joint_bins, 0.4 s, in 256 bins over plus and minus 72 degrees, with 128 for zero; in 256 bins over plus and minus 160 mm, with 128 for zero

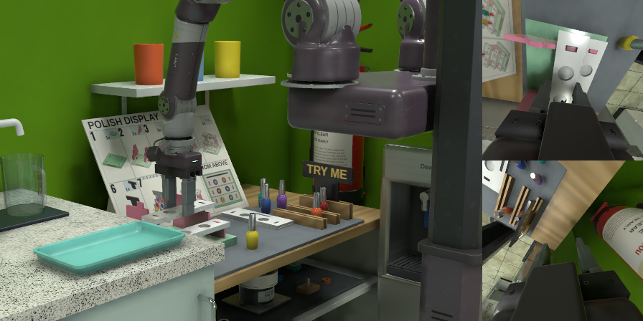R joints 29 39 20 94 0 27 -74, 418 -387 218, 0 0 -100, 71 -70 0, 53. L joints -5 46 44 73 0 17 -83, 446 151 98, 0 0 -100, -100 -3 0, 42. Torso joints 852. Base. Camera -646 1193 493, 65 -74 -19, -75 -66 0

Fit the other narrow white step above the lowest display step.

128 128 128 128 128 128 128 143 128 131 128 126 128 127 128 87 128 128 128 128
